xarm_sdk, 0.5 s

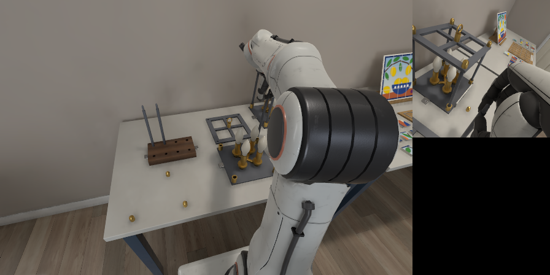R 624 -291 1076, 21 -1 -98, 16 -99 5, 0, tips 24 51 154, 26 78 156, 9 64 89, -14 61 79, -31 59 72. Base. Head -14 43. Camera 22 135 1497, 71 -18 -68, -25 -97 0
arm.set_servo_cartesian([624.0, -290.7, 1075.6, 177.3, -12.0, 9.5])
arm.set_gripper_position(0)
arm.move_thumb(24.3, 50.7, 154.1)
arm.move_index(26.1, 78.2, 156.4)
arm.move_middle(9.0, 63.8, 89.1)
arm.move_ring(-14.2, 61.1, 79.5)
arm.move_little(-31.0, 59.1, 72.0)
base.move(0.0, 0.0, 0.0)
head.move(-14.3, 43.0)

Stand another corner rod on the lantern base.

arm.set_servo_cartesian([616.1, -286.3, 1071.6, 177.3, -12.0, 9.5])
arm.move_thumb(25.6, 60.4, 149.8)
arm.move_index(27.9, 69.8, 151.6)
arm.move_middle(9.0, 63.5, 89.0)
arm.move_ring(-14.6, 60.8, 79.5)
arm.move_little(-30.3, 58.8, 72.5)
base.move(0.0, -0.1, 0.0)
